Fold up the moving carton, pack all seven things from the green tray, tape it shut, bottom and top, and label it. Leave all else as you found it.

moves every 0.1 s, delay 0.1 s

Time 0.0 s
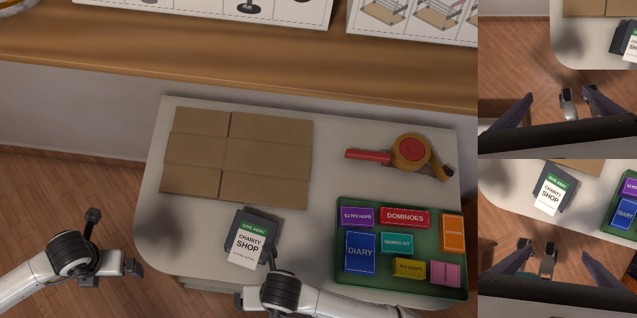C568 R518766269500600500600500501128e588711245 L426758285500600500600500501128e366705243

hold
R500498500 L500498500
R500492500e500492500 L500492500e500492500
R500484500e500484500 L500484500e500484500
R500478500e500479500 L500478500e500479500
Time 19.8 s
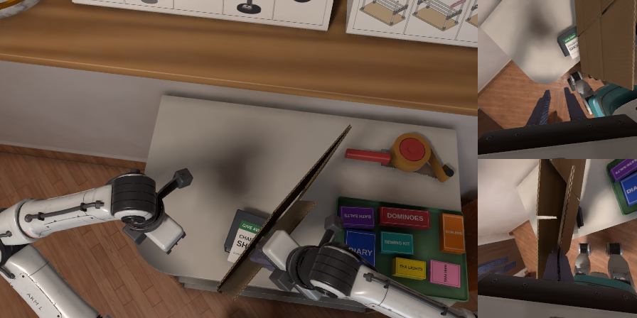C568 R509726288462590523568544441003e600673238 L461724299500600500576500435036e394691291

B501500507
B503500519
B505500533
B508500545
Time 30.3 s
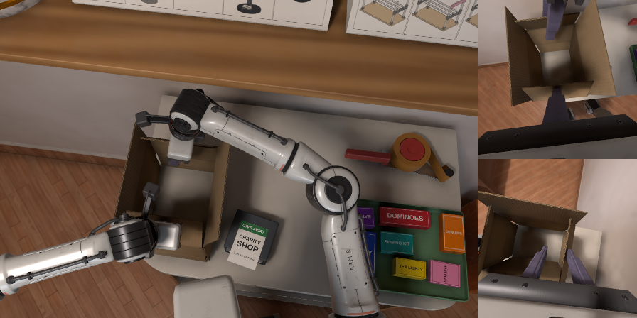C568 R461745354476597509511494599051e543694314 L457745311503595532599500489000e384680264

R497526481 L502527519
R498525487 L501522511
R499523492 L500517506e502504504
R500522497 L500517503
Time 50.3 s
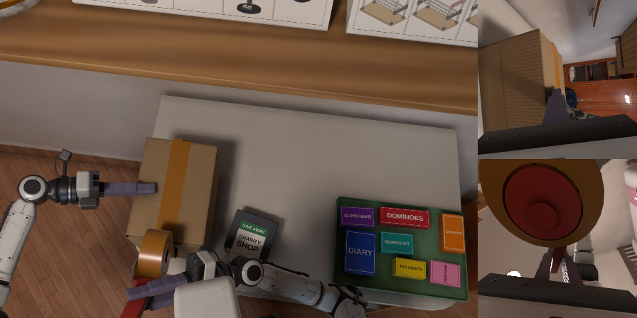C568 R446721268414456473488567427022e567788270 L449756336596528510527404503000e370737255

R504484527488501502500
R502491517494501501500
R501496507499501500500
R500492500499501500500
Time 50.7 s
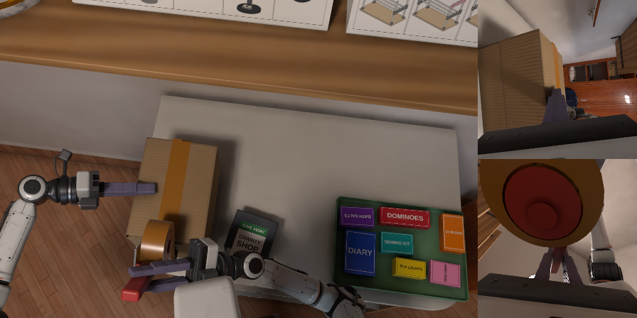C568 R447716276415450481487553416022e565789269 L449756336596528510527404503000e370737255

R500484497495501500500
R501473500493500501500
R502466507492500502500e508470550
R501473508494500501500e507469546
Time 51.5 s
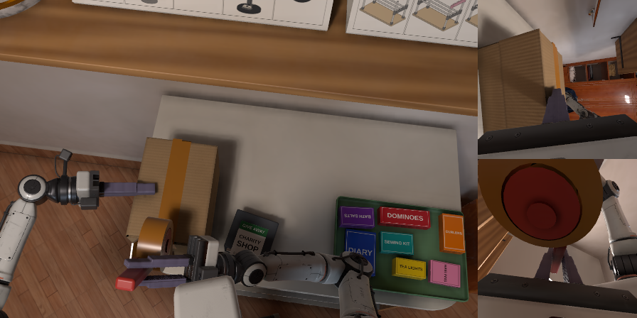C568 R448703278416447489485541410022e569777288 L449756336596528510527404503000e370737255

Re500500501
Re500500501
Re500500501
Re500500501
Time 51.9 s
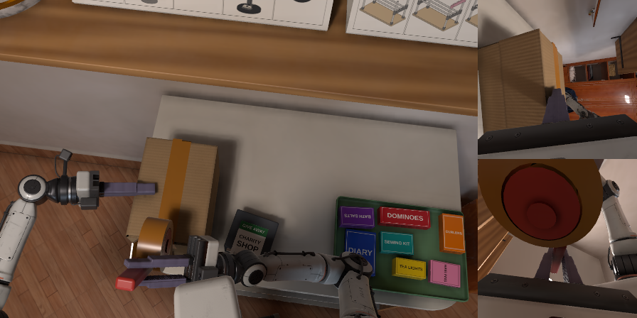C568 R448703278416447489485541410022e569777288 L449756336596528510527404503000e370737255

Re500500501
Re500500501
Re494510488
Re494510488
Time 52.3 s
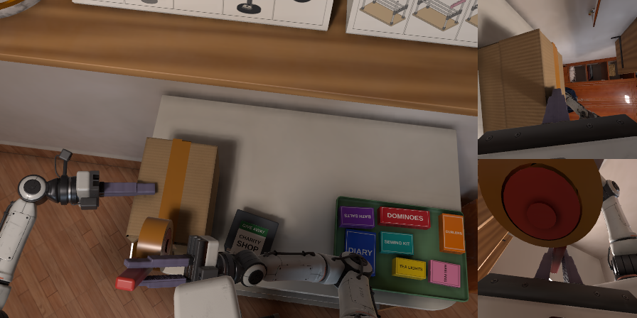C568 R448703278416447489485541410022e569777288 L449756336596528510527404503000e370737255

R500499501e497504496
R504494504500500500500e495507492
R508488510499500498500e489512485
R510486514499501496500e489510488
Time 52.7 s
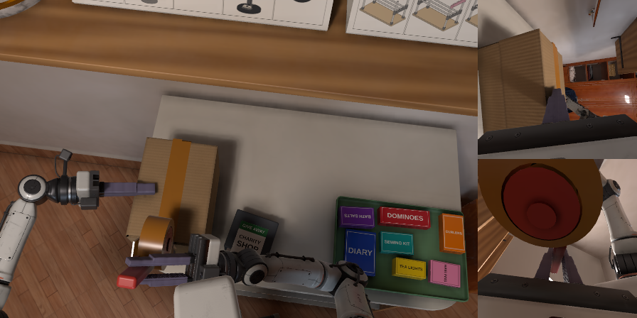C568 R449701279416447489486541410022e567781283 L449756336596528510527404503000e370737255

R510486516499502496500e492504497
R511485516498502497500e494499504
R515484520498502496500e500495510
R526483532497503492500e514485520
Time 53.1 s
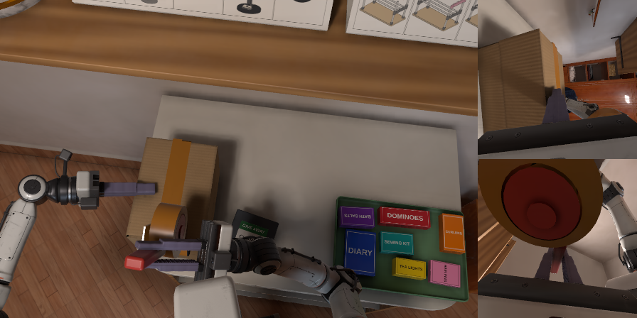C568 R455695286412452493486538409022e563784280 L449756336596527510527404503000e370737255

R537489542495504489500e534477523 L500506500
R544510546495504488500e554480507 L500498500
R547529546495505488500e560489486 L496491501496498503500
R548539545494505489500e552495473 L485491504487494504500
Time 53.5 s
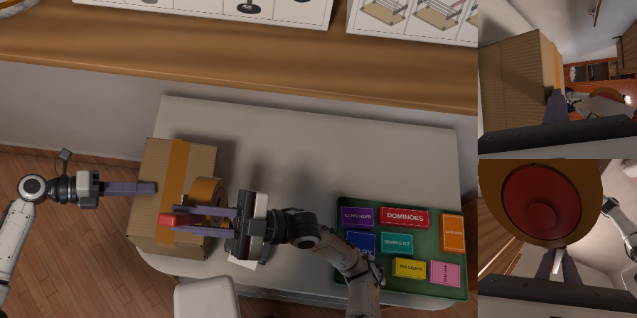C568 R471696304405468502487533407022e577776287 L448756336595529510529404504000e370737255

R547543543494504489500e540496470 L475496507479491506500
R546544544495504488500e531495474 L470499508475489506500
R547544544495504488500e526493480 L471500508474489506500
R548544543495504488500e523491485 L473503507474489506500
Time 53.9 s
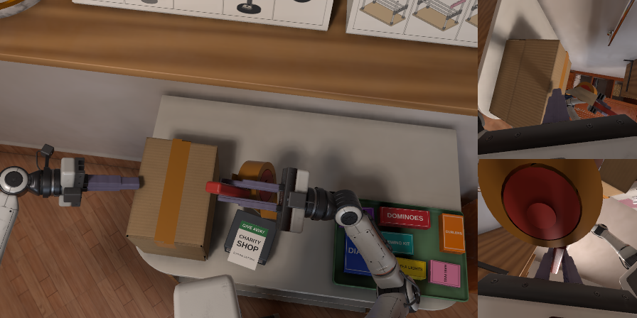C568 R492714323402485511486527405022e595774275 L437754339591540513533414538000e368730255

R548545543494504488500e520489491 L478506506475489507500
R548545543494504487500e518486496 L484512503475488507500
R549545543495504487500 L491519501474488506500
R550545543495505487500 L497525500474489506500
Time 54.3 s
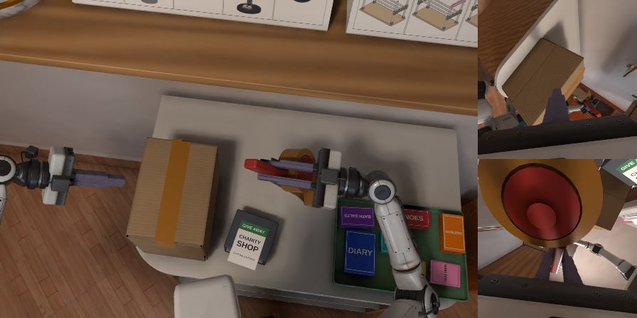C568 R514733341401504517484520403022e604770270 L429757341584553510531439573000e370724259

R551544542494505487500 L501530499475489506500
R553543537494505486500 L504531498475489506500
R554542532493505485500 L504531497475489507500
R555541528492506483500 L505530497475488507500
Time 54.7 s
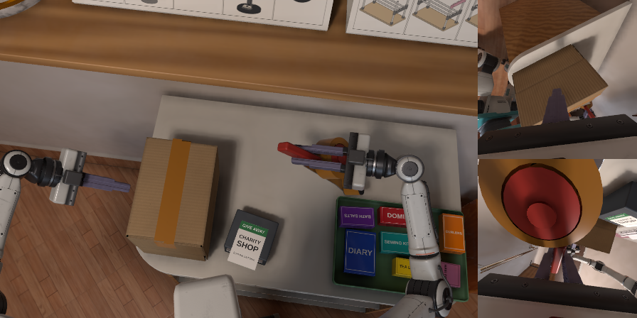C568 R536752358405523522481514403022e609763272 L429770340578563500521474594000e373724264

R556539525492506482500 L504527497478490506500
R557536522492506482500 L502515498487494503500
R559536521492506482500
R560536519492506481500
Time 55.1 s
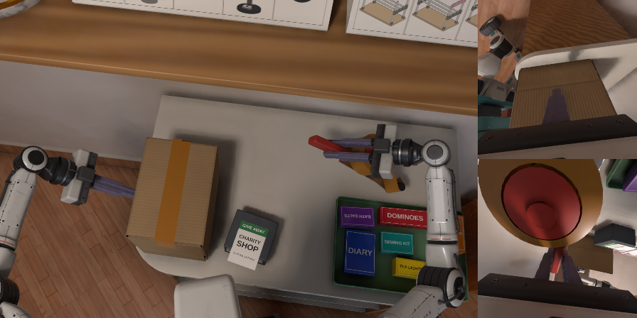C568 R561769368416548525476507403022e613754277 L431779339574567492510501600000e378726270

R559536519492507481500 L500500500
R559536520492507481500
R554537517493506482500
R539540512494504485500
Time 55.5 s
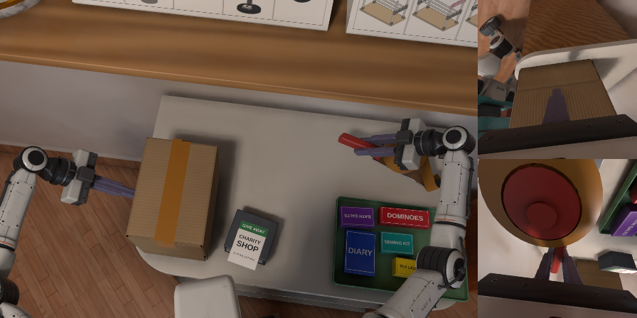C568 R586784376432570524468502405022e611746287 L431779339574567493510500600000e377725269

R523542507496503489500
R510542503497503492500
R504538501498502493500
R501525500
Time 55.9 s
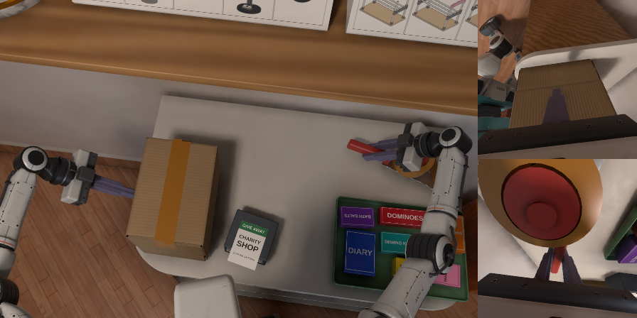C568 R595802378443579522464500407022e605744294 L431779339574567493510500600000e377725269

R500512500499500497528
R500504501
R500501501500500500500
hold
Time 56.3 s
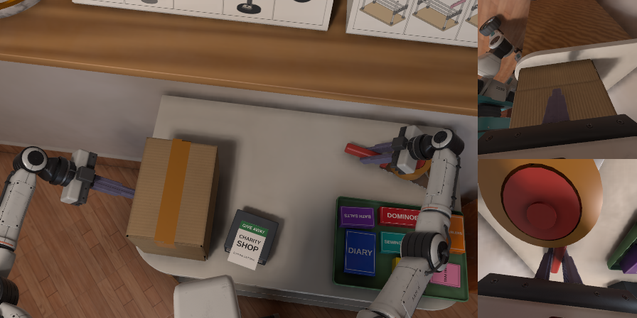C568 R595807379445581521464500407022e603745295 L431779339574567493510500600000e377725269

hold
hold
hold
hold
R503478497
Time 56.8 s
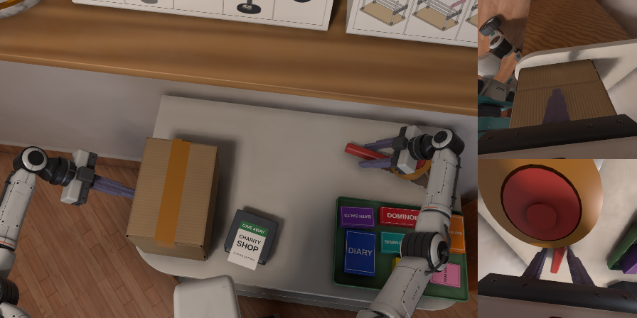C568 R595807379445581521464500407050e603745295 L431779339574567493510500600000e377726269

R502457494501499500500
R487458489505493499500
R468471485510486499500e521505473
R456478481514482500460
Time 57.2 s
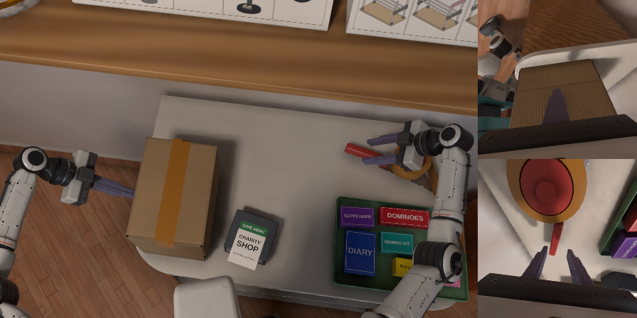C568 R591792375445580522470506405050e609744290 L431779339574567493510500600000e378726269

R444479476517478500460
R434480473519475499460
R429482471519473499500
R429483471519473500500
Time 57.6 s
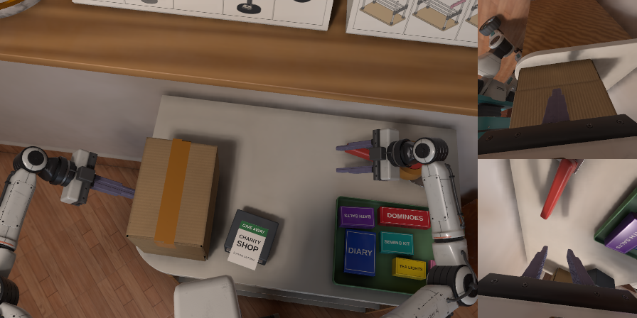C568 R566783365439576523503531405040e616747277 L431779339574567493510500600000e378726269

R431486472520473500471
R433490472520474500500
R436495473519475500500
R439498474518476500500
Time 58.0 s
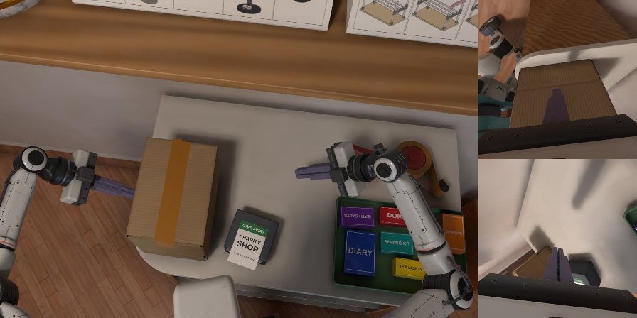C568 R537778353432571519538556426000e615752275 L431779339574567493510500600000e378726269

R441500475517477499500
R442502474517477499500
R442502474518476499500
R443502475517478499500
